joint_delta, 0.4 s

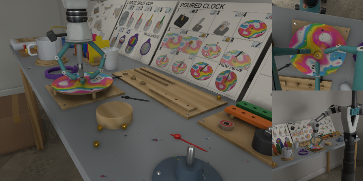R joints 89 3 -118 85 -89 62 -164, 422 120 15, 0 0 -100, 41 91 0, 47, tips 0 -30 168, 26 15 167, -25 15 167. Torso joints 425. Camera 179 -519 284, 53 75 -39, 82 -58 0

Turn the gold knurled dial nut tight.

R541514526533527530581500t500501500i500500500m500500500
